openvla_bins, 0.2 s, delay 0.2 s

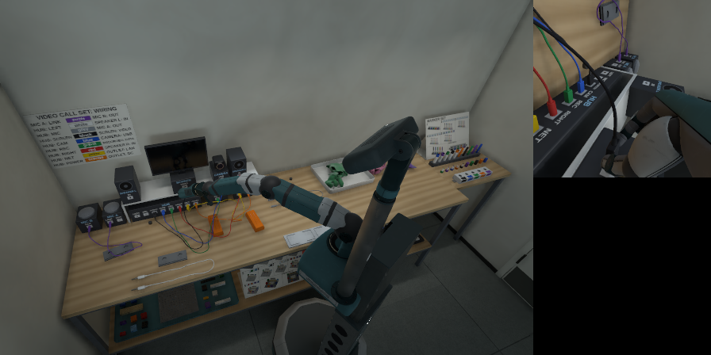R -436 74 1551, -30 -9 95, -94 21 -28, 8, tips 17 30 124, 15 62 125, 6 45 62. Base. Camera 1282, 3 -75 -66

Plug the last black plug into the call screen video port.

127 128 130 137 127 124 0 128 128 128 128 128 128 128 128 128 128 128 128
